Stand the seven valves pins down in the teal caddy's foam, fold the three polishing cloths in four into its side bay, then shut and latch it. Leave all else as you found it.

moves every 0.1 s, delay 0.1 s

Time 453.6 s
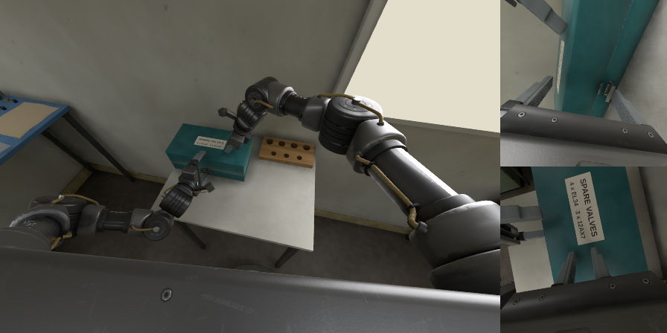C555 R477642372456589509521500598028e551567325 L453651359519535592493594466110e380611288 E505555

L500495503500500500500
L500495503499500500500
L500496503
L500497504499500500500
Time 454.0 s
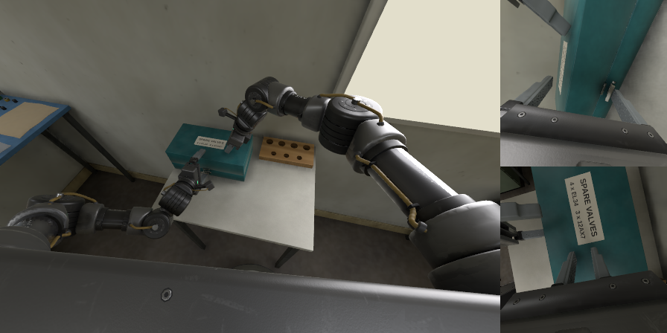C555 R477642372456589509521500598028e551567325 L453649359519536591493593465110e379610289 E505555

L500497504
L500497504499500500500
L500498504
L501498504499500500500
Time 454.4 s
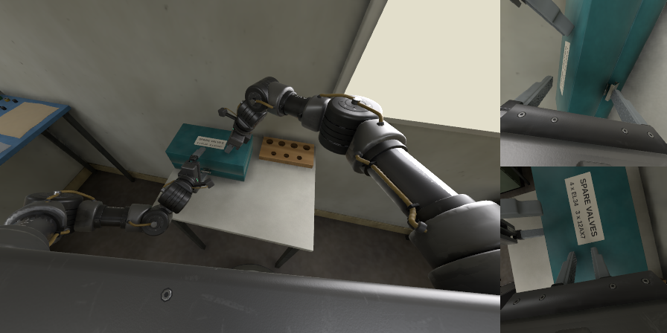C555 R477642372456589510521500598028e551567325 L453648360519537591493593464110e378609290 E505555

L501498504
L501498505
L501499505
hold
